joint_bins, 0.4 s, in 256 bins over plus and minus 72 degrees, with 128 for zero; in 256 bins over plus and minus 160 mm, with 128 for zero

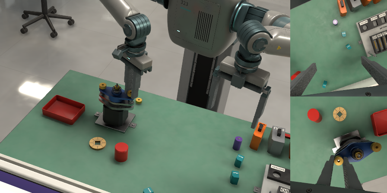R joints 120 12 -115 98 -62 71 90, 565 2 151, 0 -1 -100, -26 -97 1, 24. L joints 119 54 -98 96 108 -103 43, 582 371 265, 0 0 -100, 0 100 0, 128. Torso joints 615. Camera 1545 634 1051, -68 -40 -62, -56 83 8

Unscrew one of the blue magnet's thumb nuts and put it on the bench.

120 131 140 128 119 138 42 0 128 128 128 128 128 128 128 255 128
